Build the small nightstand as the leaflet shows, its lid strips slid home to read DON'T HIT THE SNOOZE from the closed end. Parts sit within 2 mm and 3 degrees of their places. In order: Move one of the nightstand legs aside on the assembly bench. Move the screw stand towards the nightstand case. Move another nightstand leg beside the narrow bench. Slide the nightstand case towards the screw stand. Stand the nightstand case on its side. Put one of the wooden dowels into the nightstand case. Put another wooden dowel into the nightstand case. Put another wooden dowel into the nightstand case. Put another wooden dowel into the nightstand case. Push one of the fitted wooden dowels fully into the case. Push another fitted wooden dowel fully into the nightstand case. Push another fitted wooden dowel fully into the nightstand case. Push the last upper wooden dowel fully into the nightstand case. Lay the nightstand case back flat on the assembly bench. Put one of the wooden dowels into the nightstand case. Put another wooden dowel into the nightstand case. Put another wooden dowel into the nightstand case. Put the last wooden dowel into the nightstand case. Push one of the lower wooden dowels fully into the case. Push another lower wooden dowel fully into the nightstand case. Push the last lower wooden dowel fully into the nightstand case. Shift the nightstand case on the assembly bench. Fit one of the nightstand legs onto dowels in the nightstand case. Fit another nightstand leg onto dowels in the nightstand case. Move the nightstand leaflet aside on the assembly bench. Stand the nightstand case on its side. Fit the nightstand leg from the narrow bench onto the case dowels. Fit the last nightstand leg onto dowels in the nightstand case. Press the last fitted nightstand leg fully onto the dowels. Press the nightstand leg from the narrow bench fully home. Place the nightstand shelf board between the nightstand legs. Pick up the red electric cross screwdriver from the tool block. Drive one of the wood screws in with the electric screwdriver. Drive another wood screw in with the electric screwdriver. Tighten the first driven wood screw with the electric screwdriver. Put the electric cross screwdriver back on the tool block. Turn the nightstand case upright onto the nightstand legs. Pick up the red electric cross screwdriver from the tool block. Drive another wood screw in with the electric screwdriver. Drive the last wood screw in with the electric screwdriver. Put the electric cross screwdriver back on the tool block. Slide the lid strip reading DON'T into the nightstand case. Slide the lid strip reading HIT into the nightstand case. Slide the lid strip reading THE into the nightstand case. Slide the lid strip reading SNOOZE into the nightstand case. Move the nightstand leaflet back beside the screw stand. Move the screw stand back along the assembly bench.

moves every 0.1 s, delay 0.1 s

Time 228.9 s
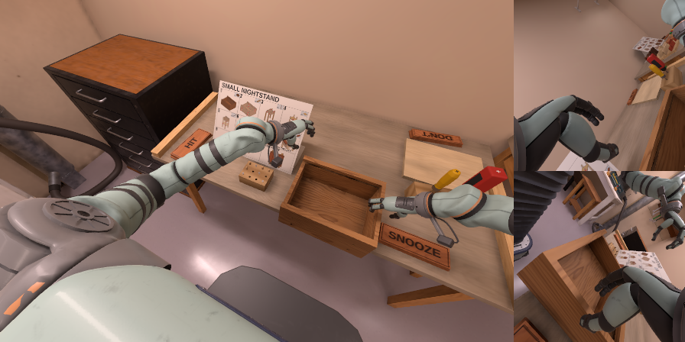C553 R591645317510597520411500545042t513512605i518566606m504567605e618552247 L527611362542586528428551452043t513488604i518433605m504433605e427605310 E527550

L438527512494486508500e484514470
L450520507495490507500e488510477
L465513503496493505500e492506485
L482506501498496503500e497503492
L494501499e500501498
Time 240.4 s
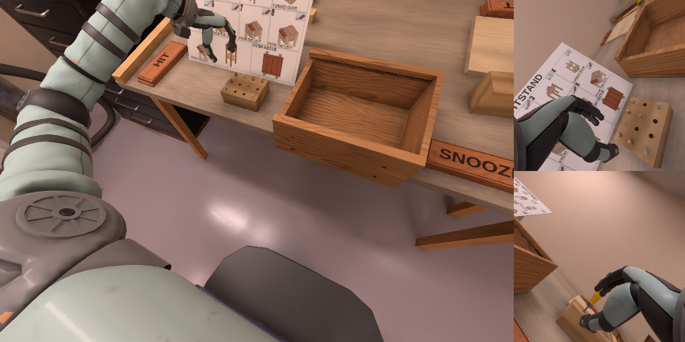C565 R606580294513571569514430570042t513512605i518567606m504567605e601599182 L463583374499600500422499437043t513488604i518433605m504433605e396558309 E527550

R499498498 L499497498
hold
R500500498
hold
hold
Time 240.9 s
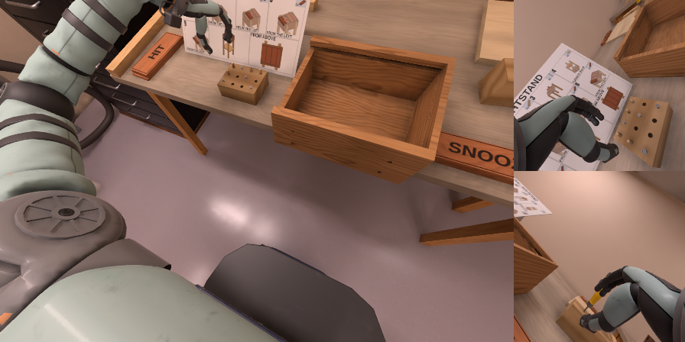C566 R606578293513571570514429569042t513512605i518567606m504567605e602597181 L462581373500600501422500437043t513488604i518433605m504433605e395555308 E527550

Li500499500
Lt500504501i499494501m500507498
Lt500512501i497486501m500520485
Lt500518500i496482499m501526470
Lt500517498i496485497m501521467
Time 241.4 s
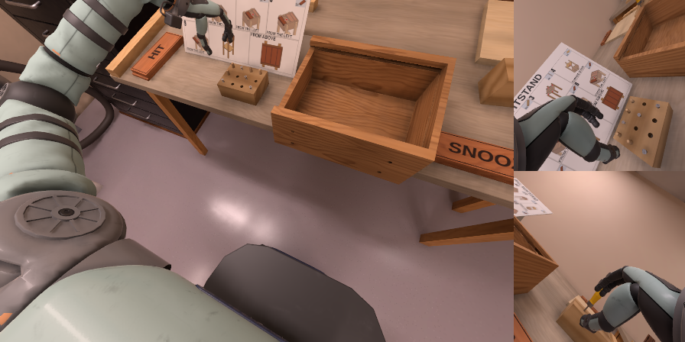C566 R606578293513571570514429569042t513512605i518567606m504567605e602597181 L462581373500600500422500437046t513493605i517426606m504443601e395555308 E527550

Lm501510476
Li499496499
Lm501502494
Lm500500496
hold
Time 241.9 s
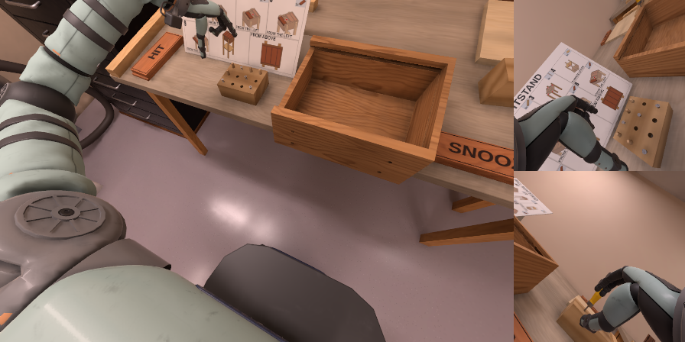C566 R606578293513571569514429569042t513512605i518567606m504567605e602597181 L462581373499600500422500437060t513510603i513410604m505464565e395555308 E527550

L500505499t500492500i500505501
L500517500t500488496i499510499
L499525500500501499500t500484490i500512495
L499526500t500487488i500513488
L499519500t500488491i500511488
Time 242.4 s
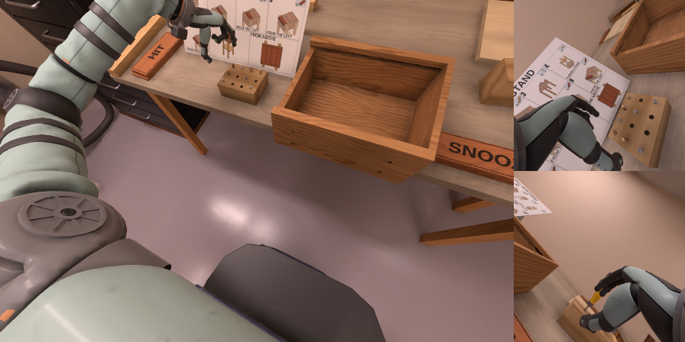C566 R606578293513571569514429569042t513512605i518567606m504567605e602597181 L462588373500600500422500438042t513497600i513422603m505463563e395558307 E527550

L500508499t501489495i501510492
Lt501491498i501510497
L500499499i501511500
Li500505500
Lt501495500i501505500
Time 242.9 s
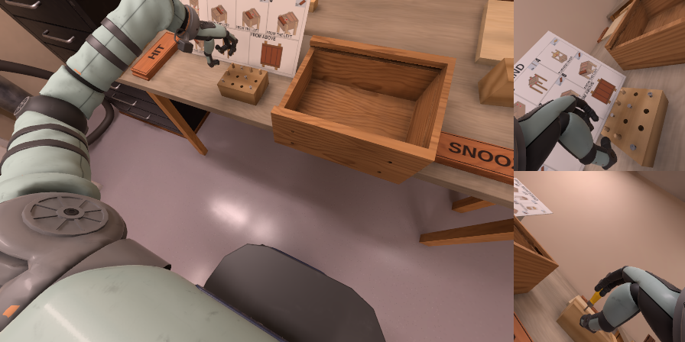C566 R606578293513571569514429569042t513512605i518567606m504567605e602597181 L462593374500600500422500438016t514481590i514441592m505464563e395561306 E527550

Lt500499499i501506498m500500499
Lt500502500i500502500
Lt500498500
Lt500496499i500504499
Lt501487495i502513494m500500498
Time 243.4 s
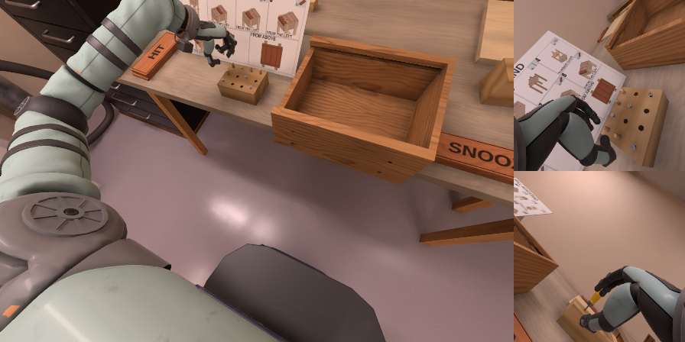C566 R606578293513571569514429569042t513512605i518567606m504567605e602597181 L462593374500600500422500438013t514480590i514445591m505464562e395561306 E527550

Lt500499500i500499500m500500501
Li499495502
L500499499
L500508499
L500518499
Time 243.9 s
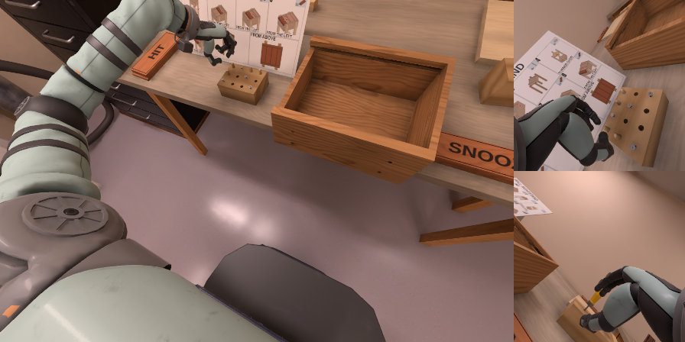C566 R606578293513571569514429569042t513512605i518567606m504567605e602597181 L462593374500600500422500438008t514476590i515446591m505464562e395561306 E527550

L500519499
L499515499
L500511498
L500507498
L500503499
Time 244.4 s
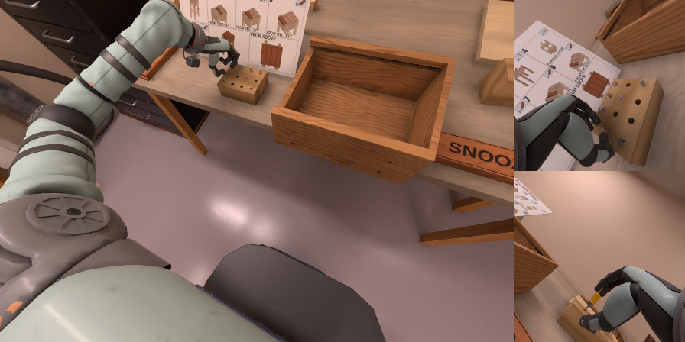C566 R606578293513571569514429569042t513512605i518567606m504567605e602597181 L462603373500600500422500438009t514476590i514445591m505464563e396567305 E527550

hold
hold
Lt500499500i500501500
Lt501496500i501505500
hold
Lt500496500i500505500
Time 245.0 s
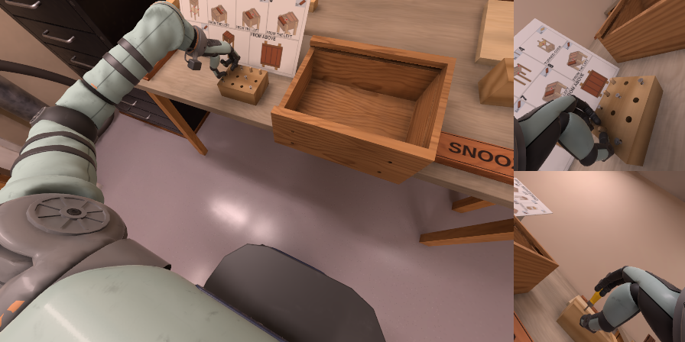C566 R606578293513571569514429569042t513512605i518567606m504567605e602597181 L462604373500600500422500438006t515474590i515447592m505464563e396567305 E527550

Li500505500
Li500505500
Lt500499500i501505500
Lt500497500i501505499
Lt500500499i500501499m500500499
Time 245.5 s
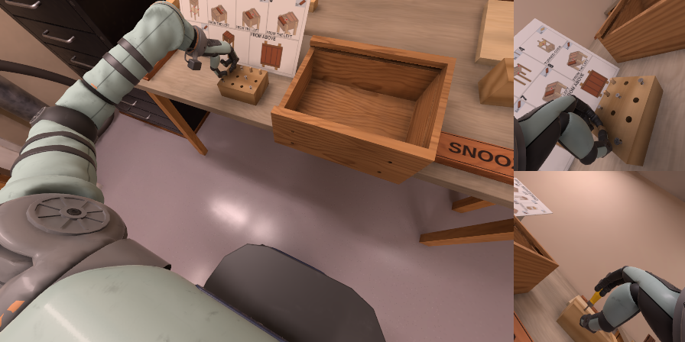C566 R606578293513571569514429569042t513512605i518567606m504567605e602597181 L462604374500600500422500438000t514471590i516454592m505464562e396567305 E527550

Lm500500498
Lt501499499
Lt501497499i501502499m500500498
Lm500500498
Lt500498500
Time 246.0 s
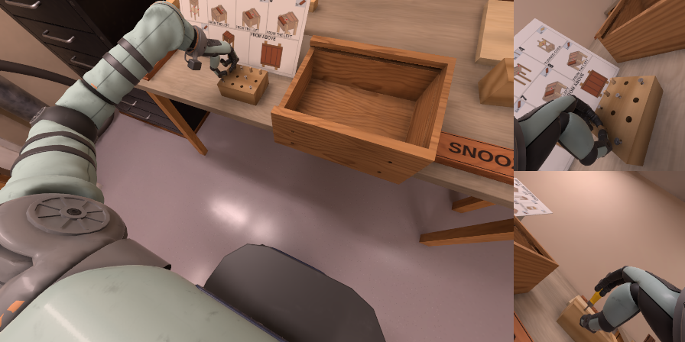C566 R606578293513571569514429569042t513512605i518567606m504567605e602597181 L462604373500600500422500438000t515471590i516454591m505464560e396567305 E527550

Lm500500498
hold
hold
L500495499
L500490499
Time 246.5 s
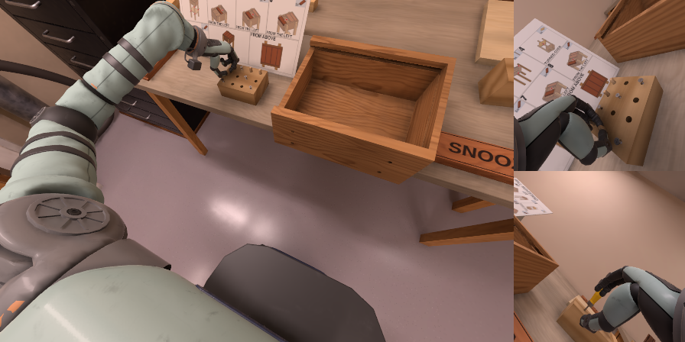C566 R606578293513571569514429569042t513512605i518567606m504567605e602597181 L462604373500600500422500438000t515471590i516454592m505464558e396567305 E527550

L500487499
L500486499
L499486499
L499487499
L500491499
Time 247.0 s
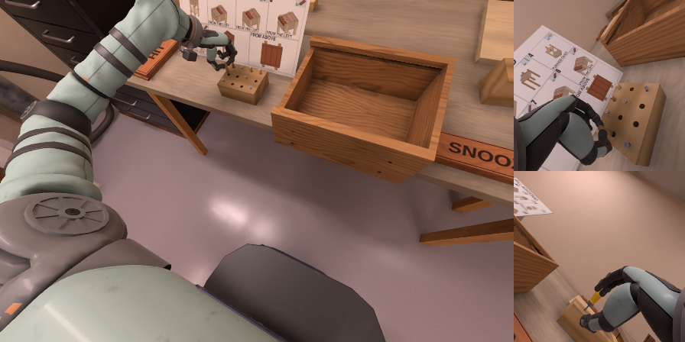C566 R606578293513571569514429569042t513512605i518567606m504567605e602597181 L462597374500600500422500438000t515471590i516454592m505464558e395563306 E527550

hold
hold
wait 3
Le500496502
Le498487502
Le497480503
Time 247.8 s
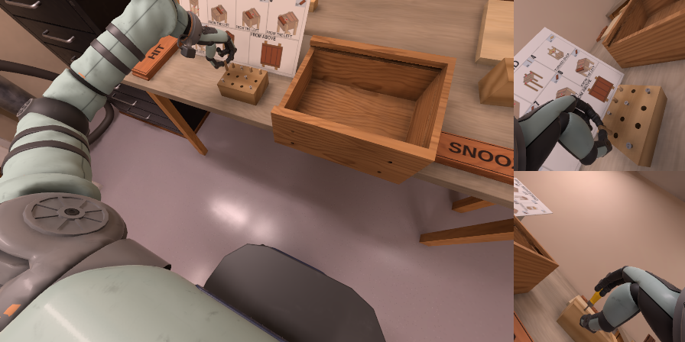C566 R606578293513571569514429569042t513512605i518567606m504567605e602597181 L462596373500600500422500438000t515471590i516454592m505464558e395562306 E527550

Le498478503
L497495501503499499500
L492489506508497497500e492490494
L488488507512495496500
L487487505515493495500
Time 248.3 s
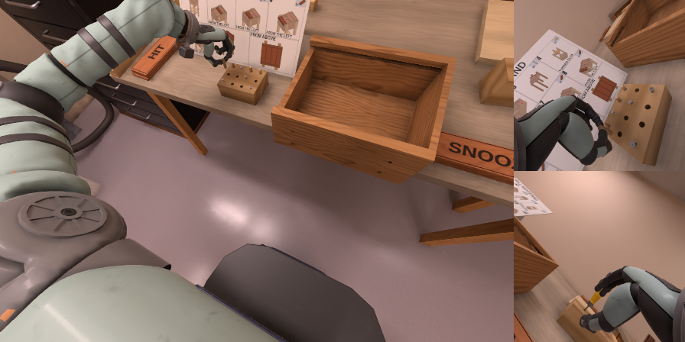C566 R606578293513571569514429569042t513512605i518567606m504567605e602597181 L461594375502600506423505436000t515471590i516454592m505464558e391552305 E527550

L489490500516492495500
L492493494516492496500
L495496489516492496500
L498498484515492496500
L501500480515492496500
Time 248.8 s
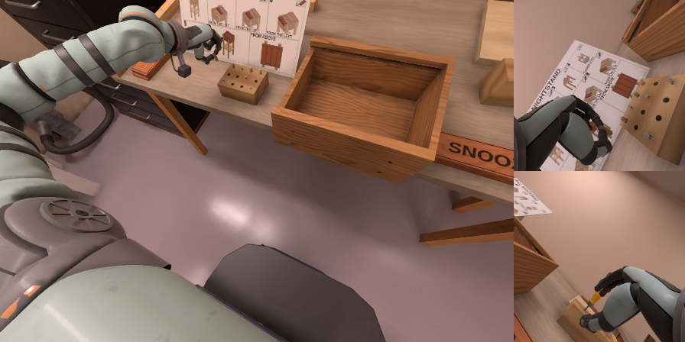C566 R606578293513571569514429569042t513512605i518567606m504567605e602597181 L456590375507593535434531431000t515471590i516454592m505464558e382547296 E527550

L502502477516491496500
L503503475517491496500
L504504473517491496500
L506507470517492496500
L509508467517493496500e517562462
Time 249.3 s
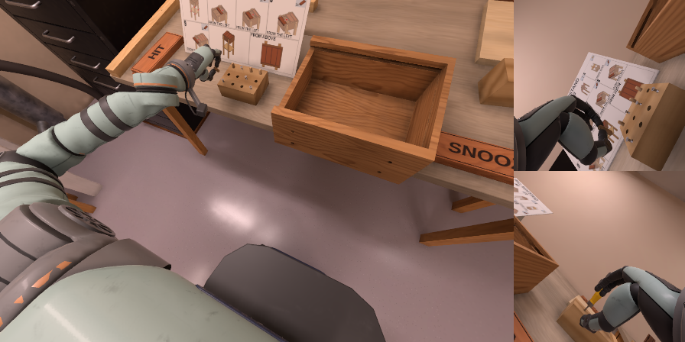C566 R606578293513571569514429569042t513512605i518567606m504567605e602597181 L458592362506576564450558436000t515471590i516454592m505464558e381580278 E527550

L511510465517493496500e522557458
L513511464518494497500
L515511463518496497500
L517512462518498497500e528534447
L519513461519500498500e526523451
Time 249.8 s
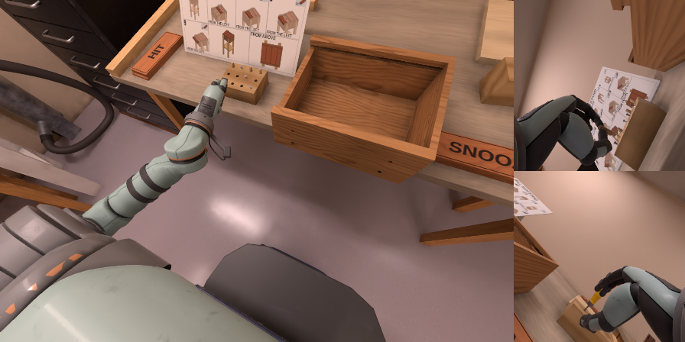C566 R606578293513571569514429569042t513512605i518567606m504567605e602597181 L463596346503554584460578451000t515471590i516454592m505464558e390602257 E527550

L520513461519501499500e520514460
L522514461518504499500e510506476
L524514461517507500500e502501492
R499498500 L525513463516509500500e498499505
L526511465516511501500
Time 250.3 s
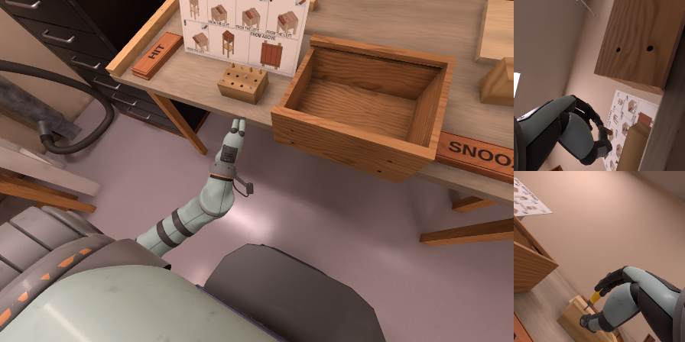C566 R606578293513571569514429569042t513512605i518567606m504567605e602597181 L475603323510520597461591485000t515471590i516454592m505464558e398608239 E527550

L527510467514513502500
L527509471512514503500
L527508475510515504500
L527505478508517504500
L525503488506515504500
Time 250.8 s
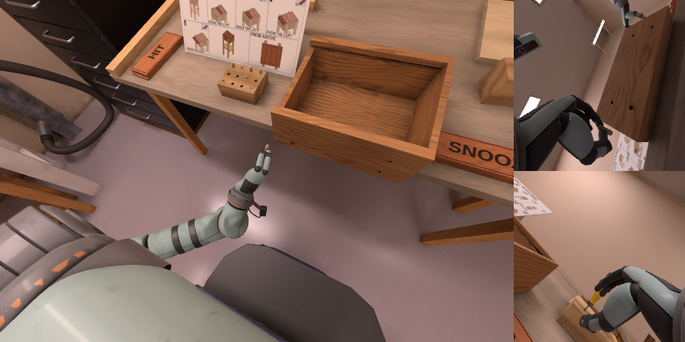C566 R606578294513571569514429569042t513512605i518567606m504567605e602597182 L489607308530500595458590513000t515471590i516454592m505464558e397608246 E527550

L522502501504511504500
L517500509502507503500
L511499511
L505498508
hold
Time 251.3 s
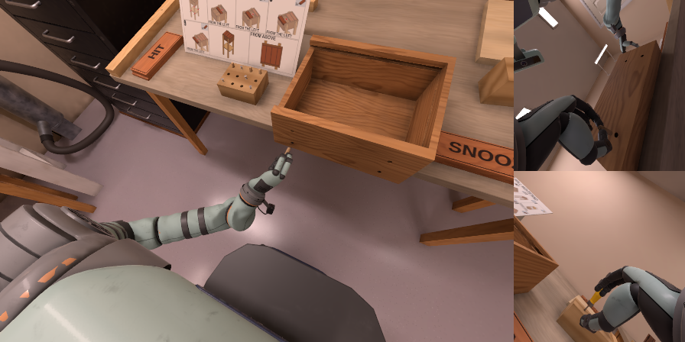C566 R606578293513571569514429569042t513512605i518567606m504567605e602597181 L501608308547497588457586526000t515471590i516454592m505464558e400609258 E527550

hold
L499499500
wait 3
L501499501
L502499502
L501498502
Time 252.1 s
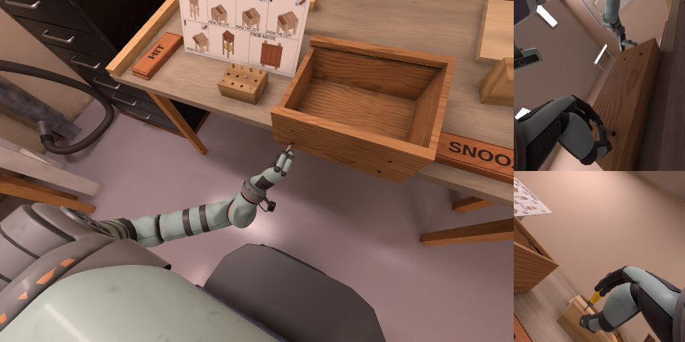C566 R606578293513571569514429569042t513512605i518567606m504567605e602597181 L501608309547497588457586526000t515471590i516454592m505464558e401609259 E527550

L501498503
L501498503
L501498503
hold
L500499500
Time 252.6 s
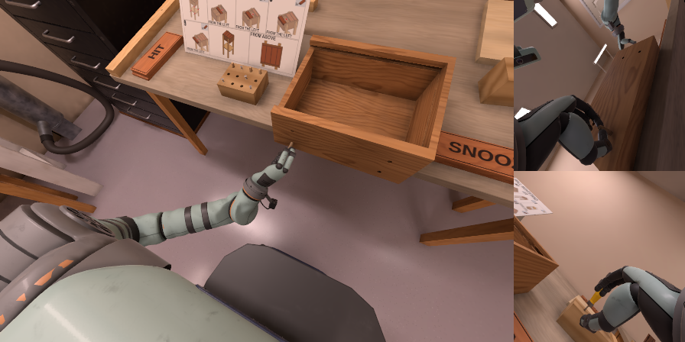C566 R606578293513571569514429569042t513512605i518567606m504567605e602597181 L502608311547497588457586526000t515471590i516454592m505464558e402609260 E527550

hold
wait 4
L500499500t501496498i500504499
L501499502t502492496i501507496m500499499
L501499503t502491495i501509495m500500498
Lm500500497
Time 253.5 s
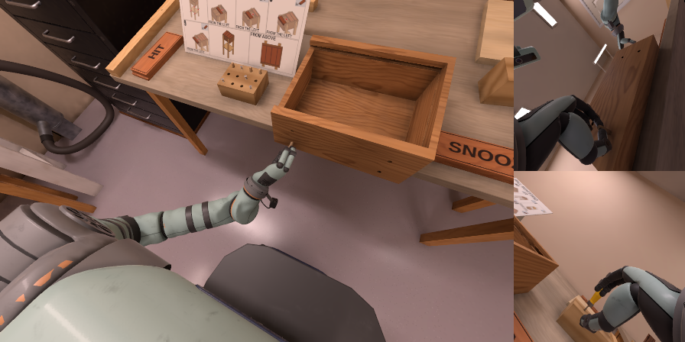C566 R606578293513571569514429569042t513512605i518567606m504567605e602597181 L502608311547497588457586526000t515470590i516454592m505463558e402610261 E527550

L501499502
Lm500500498
Lm500499498
hold
hold
L500499500
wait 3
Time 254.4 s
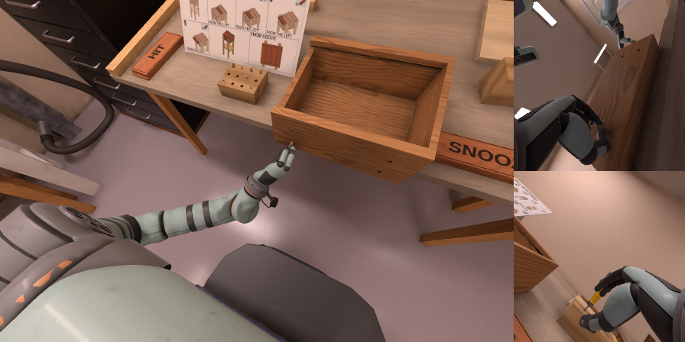C566 R606578294513571569514429569042t513512605i518567606m504567605e602597182 L503608312547497588457586526000t515470589i516454591m505462553e402610261 E527550

L500499499
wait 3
Lt501494498i501506497
Lt500498499i500502499
Lt500501500i500499500
Lt500502500i500498500
L499498500t501502500i500498500
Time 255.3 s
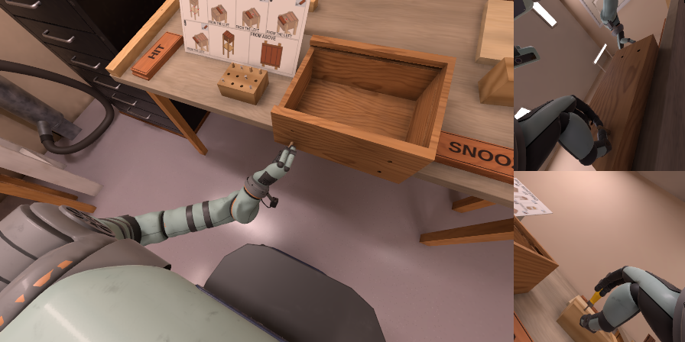C566 R606578293513571569514429569042t513512605i518567606m504567605e602597181 L503608311547497588457586526001t514471590i516453592m505462553e402610261 E527550

L499498500t501503500i500498500
Lt500506501i499492500m500500502
Lm500501505
Lt499502501m500501506
Lm500501506
Lm500500504
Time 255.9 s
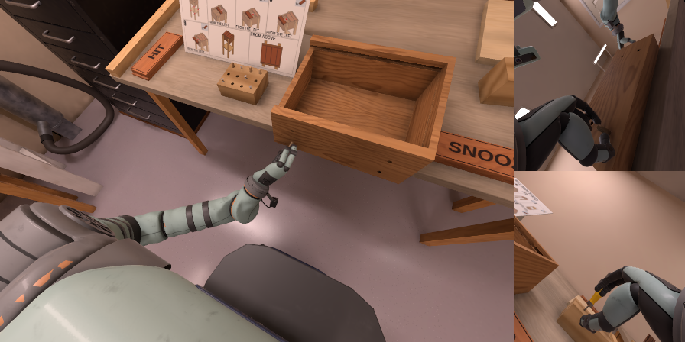C566 R606578293513571569514429569042t513512605i518567606m504567605e602597181 L503608311547497588457586526010t514477591i515445592m505463558e402610261 E527550

Lm500500503
L499499498
L496499493
L493499488499500499500
L489498481498500496500
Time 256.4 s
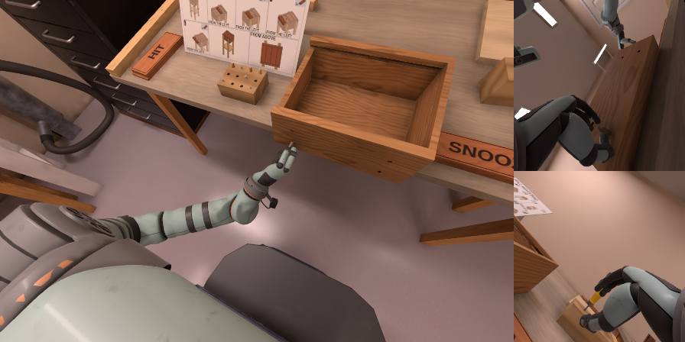C566 R606578293513571569514429569042t513512605i518567606m504567605e602597181 L502608310547497588457586526010t514477591i515444592m505464562e401609260 E527550

L486498478495500493500
L484496485491500490500
L483493497488501488500
L482487512485502490500
L482483525484502494500
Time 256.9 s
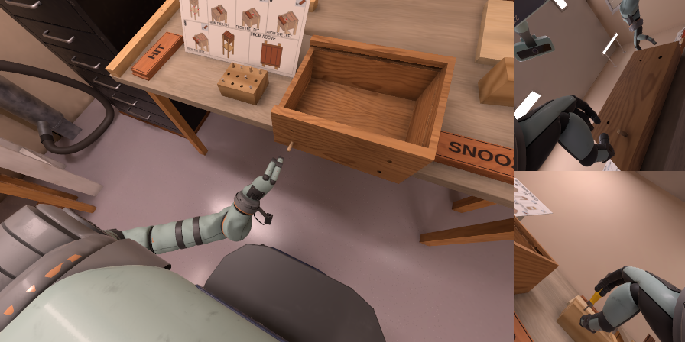C566 R606578293513571569514429569042t513512605i518567606m504567605e602597182 L494607303547502588470594514010t514477591i515444592m505464562e397607252 E527550

L483481535483503497500
L485480542483504500500
L487479545483505503500
L489480546483505505500
L491481545484505507500e489479533
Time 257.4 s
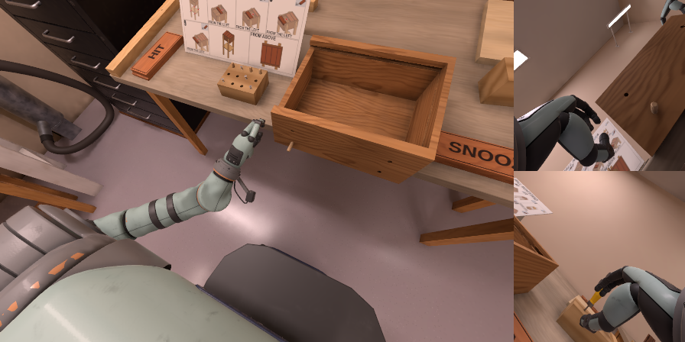C566 R606578293513571569514429569042t513512605i518567606m504567605e602597181 L486599323553529580473595484010t514477591i515444592m505464562e388599258 E527550

L493482542485505508500e486465547
L496485540485505510500e486451555
L497487538485505511500e491440556
L497488534486504511500e496435550
L498490531486503512500
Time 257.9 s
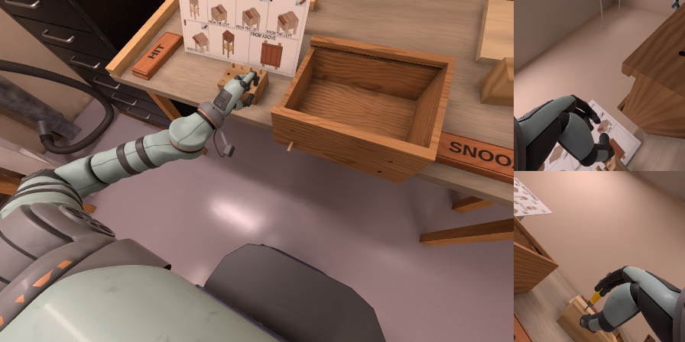C566 R606578293513571569514429569042t513512605i518567606m504567605e602597181 L484592345554558561455581462010t514477591i515444592m505464562e381577282 E527550

L500492529486503512500
L500493526486503513500
L500494523486503513500
L501495521486502513500
L502496518487502513500
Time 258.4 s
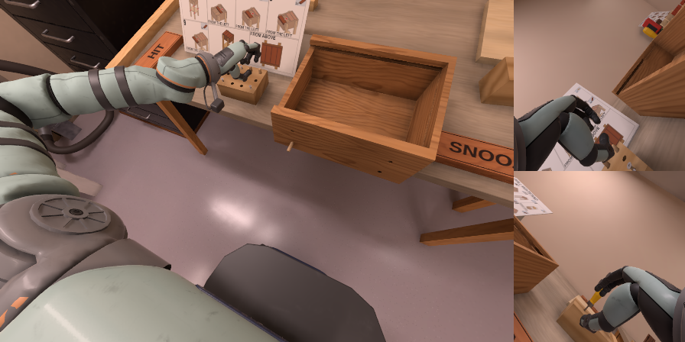C566 R606578293513571569514429569042t513512605i518567606m504567605e602597181 L483590360540583539436556447010t514477591i515444592m505464562e386545301 E527550

L503498515487502513500
L504500513487501514500
L505501511487501514500
L506502507487501514500
L506503505488501514500
